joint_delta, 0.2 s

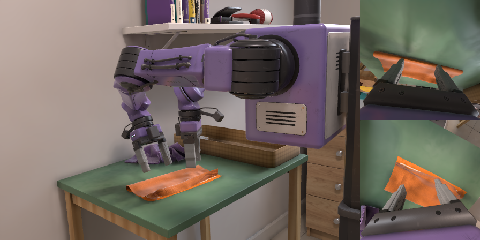R joints 101 16 67 108 -60 -77 84, 378 16 847, -6 4 -100, -42 91 7, 75. L joints 93 6 60 61 -23 -105 -111, 494 51 824, -43 8 -90, -17 -99 -1, 80. Torso joints 723. Base. Camera -240 883 1185, 59 -78 -20, -80 -60 -5

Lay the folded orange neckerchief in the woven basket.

R532445473475505531712505 L501500500500500500500500
